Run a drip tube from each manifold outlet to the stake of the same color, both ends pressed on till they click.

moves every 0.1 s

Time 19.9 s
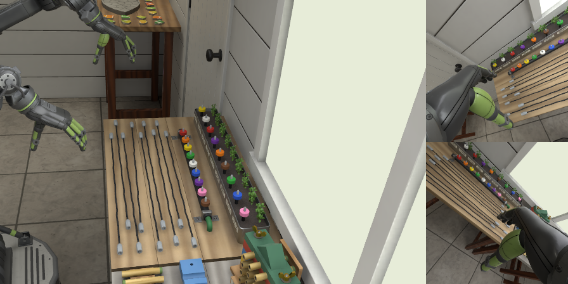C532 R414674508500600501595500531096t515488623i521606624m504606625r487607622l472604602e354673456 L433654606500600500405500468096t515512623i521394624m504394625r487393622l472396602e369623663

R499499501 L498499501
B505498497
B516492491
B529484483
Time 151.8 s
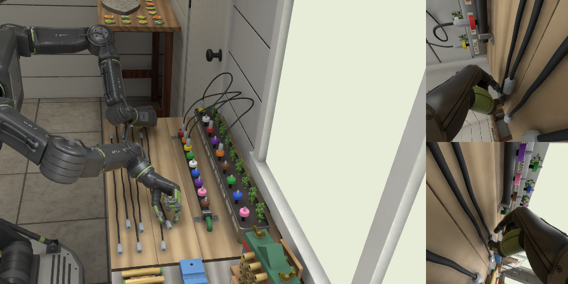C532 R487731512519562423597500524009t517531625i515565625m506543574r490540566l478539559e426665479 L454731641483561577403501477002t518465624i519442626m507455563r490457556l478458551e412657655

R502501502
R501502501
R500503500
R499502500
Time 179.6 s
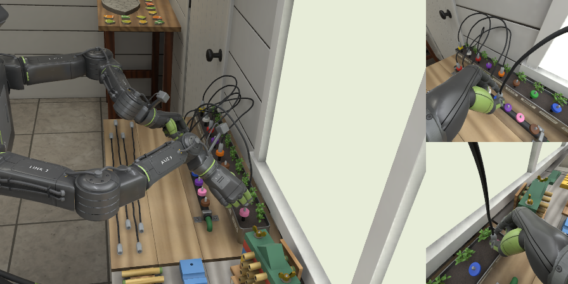C532 R537702507548577541562504421002t515535624i516559625m507545563r490543556l478541551e452660444 L496692550560577478464501407003t515465624i516440625m507455563r490457556l478458551e420657604

hold
R498500500499500500500
R498501500497500499500
R498502500
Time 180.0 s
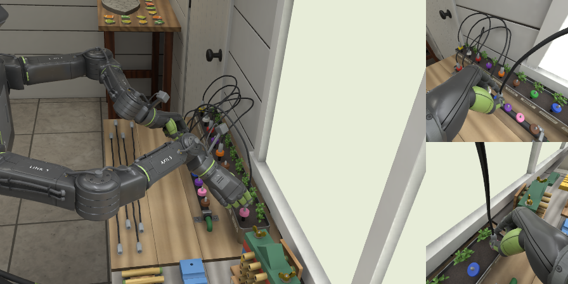C532 R537703507549578539562501421002t515535624i516559625m507545563r490543556l478541551e452660445 L496692550560577478464501407003t515465624i516440625m507455563r490457556l478458551e420657604

R498504500498500500500
R498504500e501499504
R499504501
R499503501
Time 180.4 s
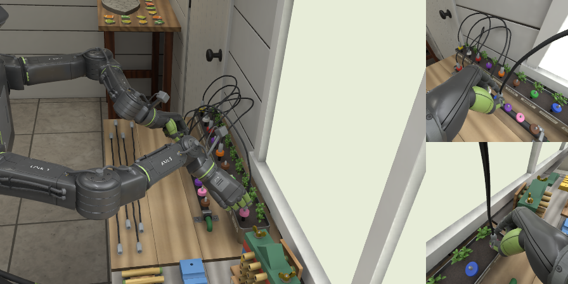C532 R537705507548579538562500421002t515535624i516559625m507545563r490543556l478541551e452660445 L496692550560577478464501407003t515465624i516440625m507455563r490457556l478458551e420657604

R498503500
hold
R499501500t502517494i502483493
Rt502520492i503479491
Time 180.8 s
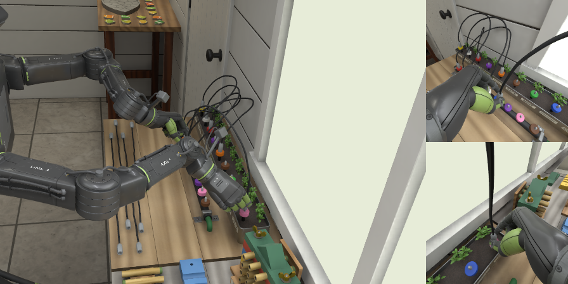C532 R537706507549578538562501421002t516535624i516559625m507545563r490543556l478541551e452661445 L496692550560577478464501407003t515465624i516440625m507455563r490457556l478458551e420657604

Rt502524490i504476489
Rt503527488i505474487
Rt504530486i506471485
Rt504532484i505468482
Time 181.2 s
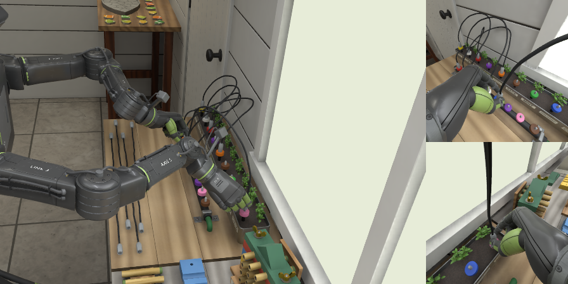C532 R537706507548579539562501421000t516536624i516559625m507545563r490543556l478541551e452661445 L496692550560577478464501407003t515465624i516440625m507455563r490457556l478458551e420657604

R499500501497500503500
R499499502494500507500i506468483
R500499502492500510500
R500500502492500510500
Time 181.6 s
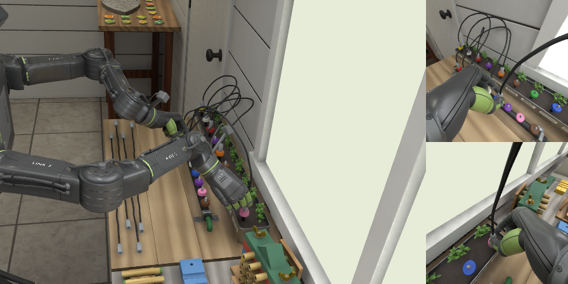C532 R537706507540586531562500421000t516537623i516559625m507545563r490543556l478541551e453659450 L496692550560577478464501407003t515465624i516440625m507455563r490457556l478458551e420657604

R499502502494500507500
R498505501
R497509500
R496512500 Lt500492498i501509498
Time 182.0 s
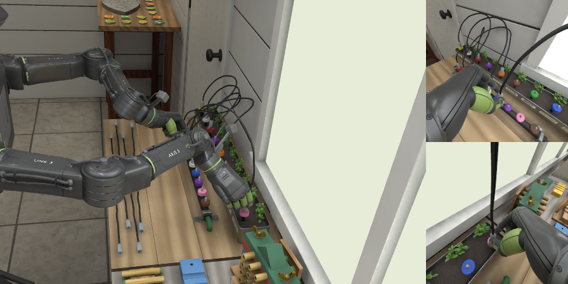C532 R537707507537588528562500421000t517537623i516559625m507545563r490543556l478541551e454659453 L496692550560577478464501407003t515465624i516440625m507455563r490457556l478458551e420657604

R497512501
hold
hold
R497510501
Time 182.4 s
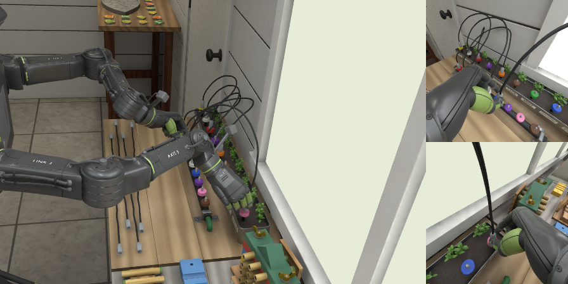C532 R537707507537588528561499421000t518537623i517559625m507545563r490543556l478541551e454659453 L496692550560577478464501407003t514465624i515440626m507455563r490457556l478458551e420657604

hold
Rt501531485i506467482
R497513501
R496516501
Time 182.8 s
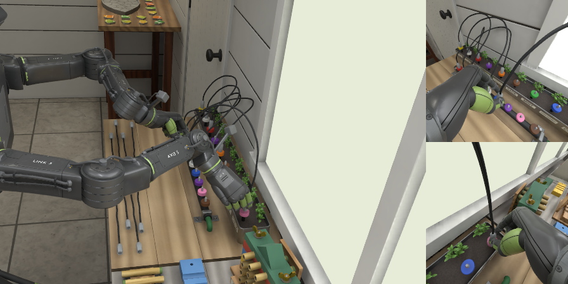C532 R537707507538588528561499421000t518537623i516559625m507545563r490543556l478541551e454660453 L495692550560577478464501407003t514465624i515440626m507455563r490457556l478458551e420657604

R496517501t502532484i506468483
R496518501499500503500
hold
hold
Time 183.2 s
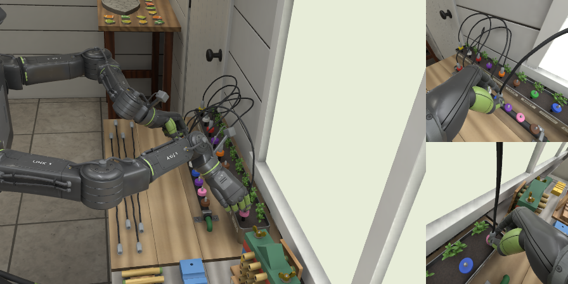C532 R536709507537588528561499421000t521538623i516559624m507545563r490543556l478541551e454660453 L495692550560577478464501407003t514465624i515440626m507455563r490457556l478458551e420657604

hold
hold
hold
R498504501t499519492i504480492 L503501497
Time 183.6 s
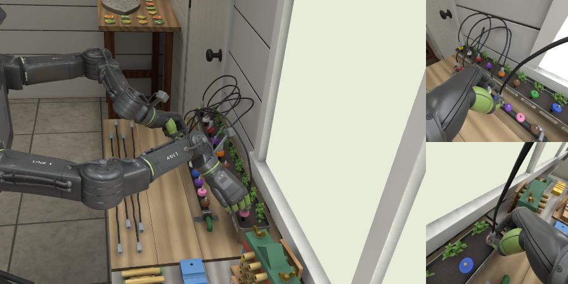C532 R536709507537589528561499421000t521538623i516559625m507545563r490543556l478541551e454660453 L496692550560577478464501407003t514465624i515440626m507455563r490457556l478458551e420657603

R499498501t500503499i501496499e500495502 L506504494
R499497501t500498500i499501500 L508507490
R498496501t499497500i498503500 L510507489499500500500
R492491496t499492500i499507500m500500502r500499501l500499501 L510507488t502492498
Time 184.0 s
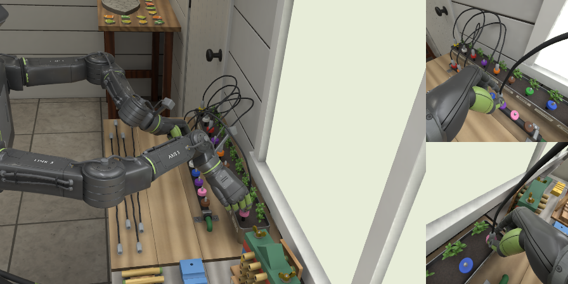C532 R536708506535589528561500421004t521534623i516562625m507545563r490543556l478541551e454659453 L500696546559577477464500407003t514465624i515440626m507455563r490457556l478458551e422658599

R485483490t496490500i499509500m500499505r500500503l501497503 L510506488499500500500
R479475483t495493501i498505500m500500506r500498506l501498505 L509507487
R476470477i499502500m499500506r500499503 L510508487
R478469471t497499500i500499500m499500502r500497504 L510509488
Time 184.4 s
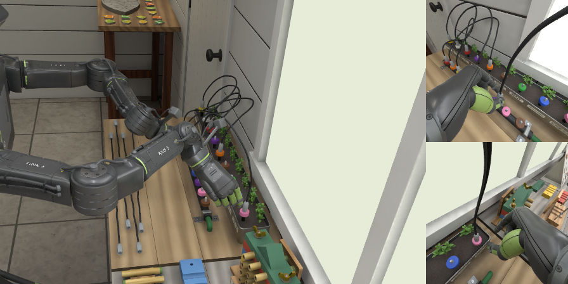C532 R528697498536589528561500421016t517526624i515568625m506544570r490541561l479539556e452654442 L505699540559577477464499407003t515465625i515440626m507455563r490457556l478458551e425661592

R481471468501500501500t498500500m500500502r500499505l500500502e489485465 L510510490499500500500
R483471467m500500502 L509513491
R484471467r500500502l500500502 L507514492
R484474470m500500502r500500501 L505514495
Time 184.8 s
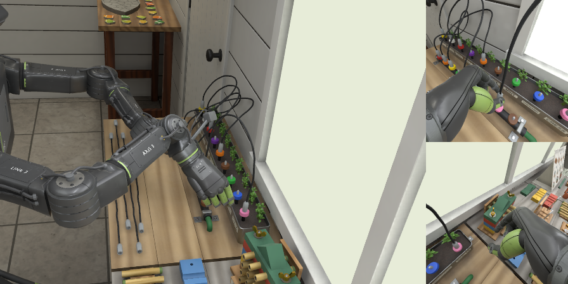C532 R521687485536589528561501421015t515526624i515568625m506544572r490540565l478539557e445649426 L509705536559577476464498407003t515465625i515440626m507455563r490457556l478458551e426664586

R486477474m500500502l500500502 L503513497e502506491
R489482481m500500502 L501510498e501504494
R492487487 L500506498e501502495
R496493494m500500501 L500502500
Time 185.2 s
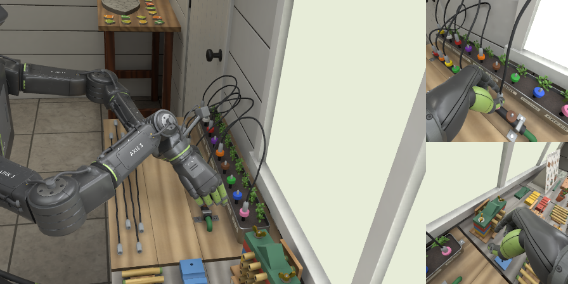C532 R517679475536589528561500421015t515526624i515568625m506544574r490540566l478539559e440647418 L510710534559577476464498407003t515465625i515440626m507455563r490457556l478458551e427666583

Rl501500500
R499499501
hold
hold
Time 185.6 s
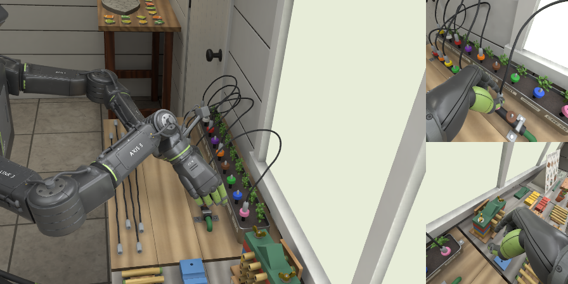C532 R517679475536589528561500421015t515526624i515568625m506544574r490540566l479539559e440647418 L510710534559577476464498407003t515465625i515440626m507455563r490457556l478458551e427666583

hold
hold
hold
hold
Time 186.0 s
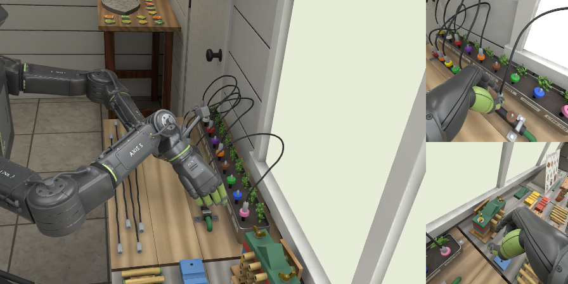C532 R517679475536589528561500421015t515526624i515568625m506544574r490540566l479539559e440647418 L510710534559577476464498407003t515465625i515440626m507455563r490457556l478458551e427666583

hold
L497502502501500501500t501490497i502511496
L495505504t502485495i503517494
L496506503501500501500t502484494i503517493
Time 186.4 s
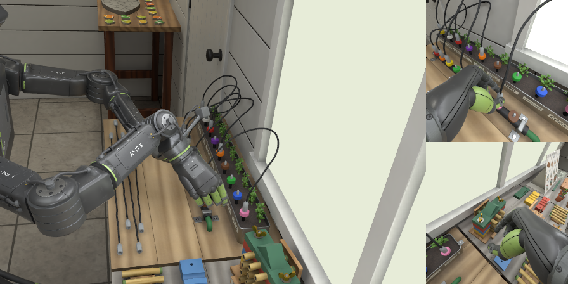C532 R517679475536589528561500421015t515526624i515568625m506544574r490540566l479539559e440647418 L509711535558578477464499407002t515465625i516441625m507455563r490457556l478458551e427667584

L498505501t502483494i503518493
L499505500
L499505500
L498504501
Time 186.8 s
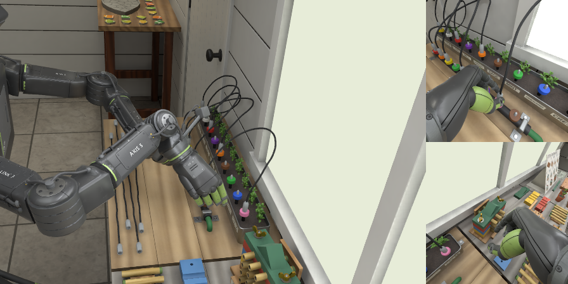C532 R517679475536589528561500421015t515526624i515568625m506544574r490540566l479539559e440647418 L509714535558578477464499407002t515465624i516441625m507455563r490457556l478458551e426668583

L498503501
hold
Lt502480493i504520492
Lt502476491i504524490
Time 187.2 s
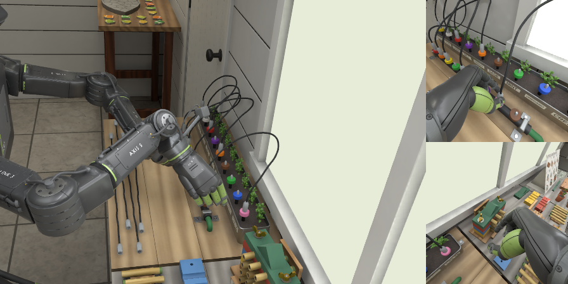C532 R517679475536589528561500421015t515526624i515568625m506544574r490540566l479539559e440647418 L509714535558578477464499407002t516465624i517441625m507455563r490457556l478458551e426669583

Lt503473488i505527487
Lt503470486i503530484
Lt504467484i504533482
Lt506466483i507534481
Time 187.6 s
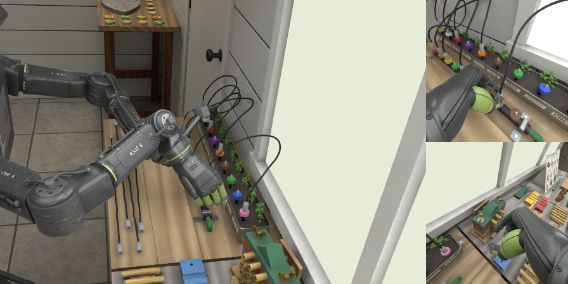C532 R517679475536589528561500421015t515526624i515568625m506544574r490540566l479539559e440647418 L509714535558578477464499407001t514464624i516441625m507455563r490457556l478458551e426669583

L499501501501500502500
L500500501503500507500
L500500501504500511500
L500500501504499512500
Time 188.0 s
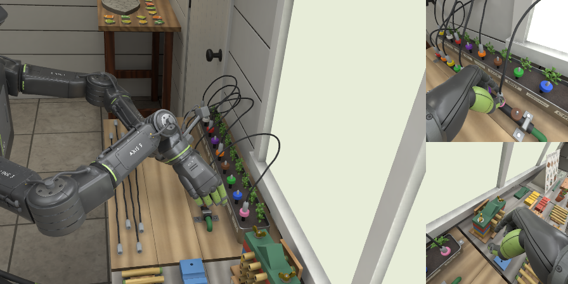C532 R517679475536589528561500421015t515526624i515568625m506544574r490540566l479539559e440647418 L509714535549585480464499407000t515464624i516441625m507455563r490457556l478458551e427667580

L500501501504499511500
L498504501503500507500
L497508501
L497512501
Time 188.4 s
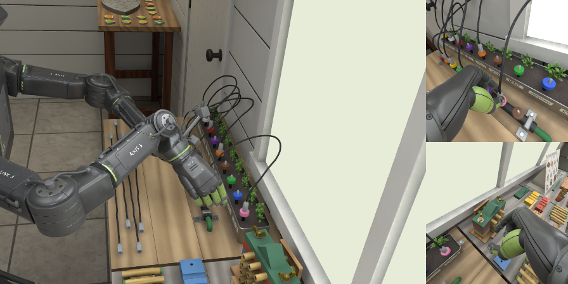C532 R517679475536589528561500421015t515526624i515568625m506544574r490540566l479539559e440647418 L509715535543589483464500407000t516463624i516441625m507455563r490457556l478458551e428666576

L497513501
L496512501
hold
hold
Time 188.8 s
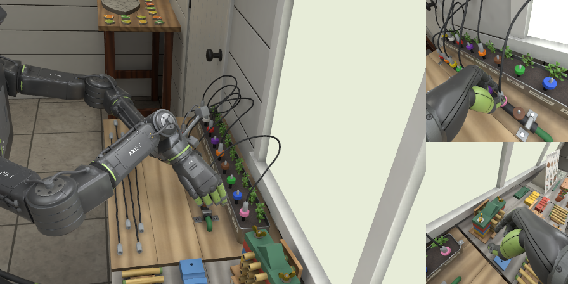C532 R516679475536589528561500421015t515526624i515568625m506544574r490540566l479539559e440647418 L509716535544588484464500407000t518463624i516441625m507455563r490457556l478458551e428667576

L498511500
hold
hold
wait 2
L496514499
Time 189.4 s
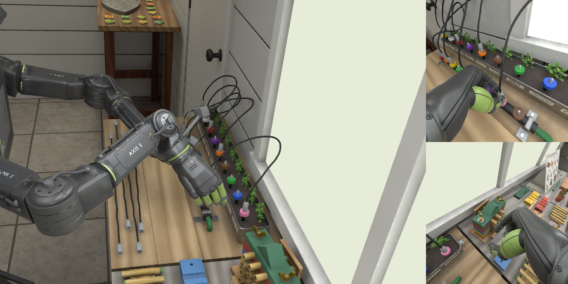C532 R516679475536589528561500421015t515526624i515568625m506544574r490540566l479539559e440647418 L509716535544588484464501407000t519463624i516441625m507455563r490457556l478458551e428667576

L495517498
L495518498
L496516499e498514497
L497516499
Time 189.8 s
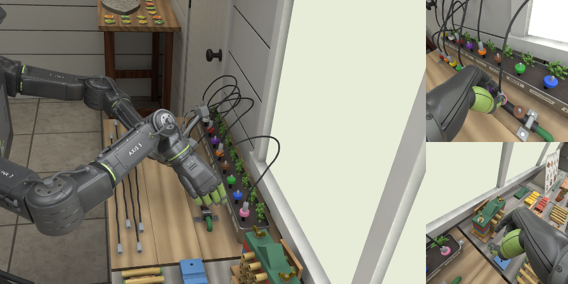C532 R516679475536589528561500421015t515526624i515568625m506544574r490540566l479539559e440647418 L509717535545588484464501407000t520463624i516441625m507455563r490457556l478458551e427669576

hold
hold
hold
hold
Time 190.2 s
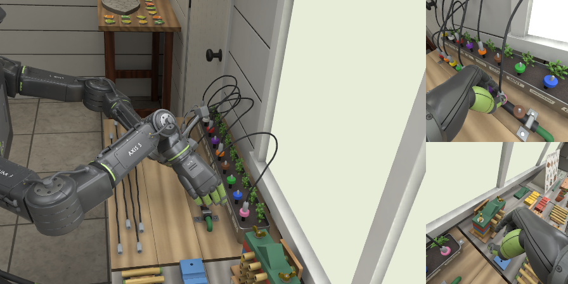C532 R516679475536589528561500421015t515526624i515568625m506544574r490540566l479539559e440647418 L509717535545588484464501407000t520463624i516441625m507455563r490457556l478458551e427670576

hold
hold
R495503503496497501500t500502500i500499500 L497506499t500469485i506531484
R489507505492494503500t500504499i500497499 L497498499t499485495i502515495
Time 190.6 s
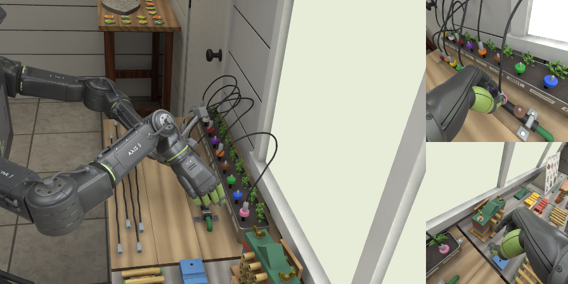C532 R516679476535590527563499422015t515526624i515568625m506544574r490540566l479539559e440647418 L509717535544588484464501407000t520463624i516441625m507455563r490457556l478458551e427670576

R483510506487491504500t501515496i502486496m500500498r500500498l500500498 L498498499t500501500i500499500
R476511508484489505500t500504499i500497499m499500500r500500499l500500501 L495497500t501502500i500498500
R473512509483488506500t501514496i501488496m500500498r500500498l500500499e502494505 L486489503t501504500i500496500
R474512509483488506500t500498501i499503501m500500501r500500501l500500501 L477479509t499510500i500493499m500500502r500502502l500501501
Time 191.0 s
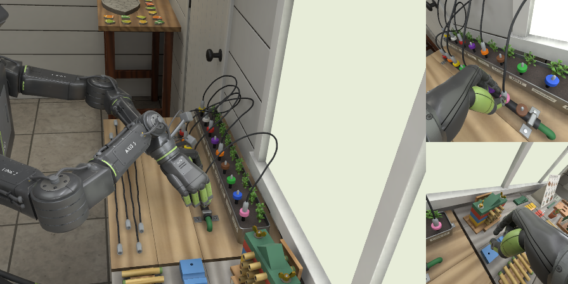C532 R507686478525596511574489434000t516536622i516559623m506544573r490540565l479539559e441645420 L507715535542589484464500407004t520465624i516438626m507455563r490457556l478458551e427669578

R475513509483488505500t501509498i501491498m500500498r500500499l500500498 L467473520503503503500t497509500m500501506r500502506l500501503
R475514509483488506500t499494502i499506502m500500501r500500501l500500501 L461472530507506507500i499496500m500501504r500500505l500501503e491481540
R476515509483489506500t499490503i499507503m500500502r500500501 L460476539511509511500t497502500m499500506r500501503l501501506e488478541
R477514509483489506500t499489503m500500502 L461482544514510514500m499500505r500500502e485478540
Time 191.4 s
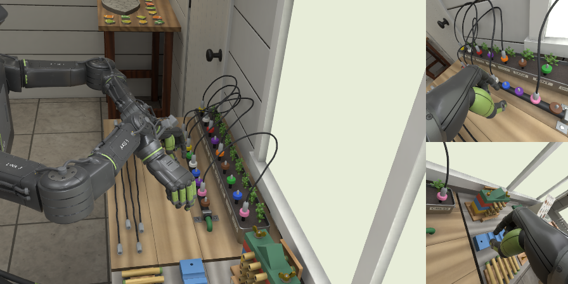C532 R496692481516598490586481452002t515535623i516560624m506544573r490540565l478539559e443644423 L491704548534594490457506410016t517474624i515431625m507456568r490459561l478460555e424661595

R478514508483488506500e505501508 L461485546515511515500i500501500m500501505r500500502l501501504e482480538
R479514507483488506500e506499515 L461486546516512515500t499500500m500501503r500500502l500500502e481474536
R481512507483489506500t500499500 L461485546516512515500m500500502r500500502l500500501e476459533
R482512508483488505500e507492520 L461487546516512516500r500500502l500500501e473460530
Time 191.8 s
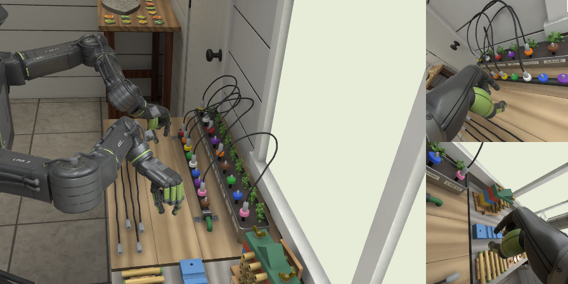C532 R487699483511593464595480476010t515529624i515564626m506544574r490540566l478539560e446643430 L473698571512599511438516423015t515474624i515432626m506457574r490459564l479460559e415649611

R483512507483488505500e505488522 L461494546517513517500r500500502e474474527
R483512507483488506500e505485524 L462502545519514518500e474477522
R483512507483489506500e504486526 L464510543520515519500e478482518
R483512506483489506500e505492526 L465516541520515520500e481492516
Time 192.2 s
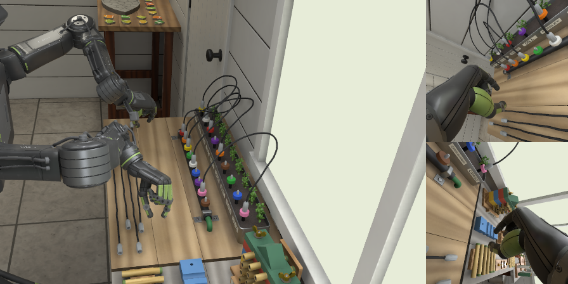C532 R479704486512582443599485499010t515529624i515564626m506544574r490540566l478539560e449638440 L457700592492592539419517444015t515474624i515432626m506456574r490459566l479461560e404638622

R482513505483489506500e505499524 L465519539521516520500e483499515
R482513505484488505500 L465520538521516519500e484501513
R484512505485489505500 L468519535519514518500e484507515
R486510504486491505500 L471516531517512516500
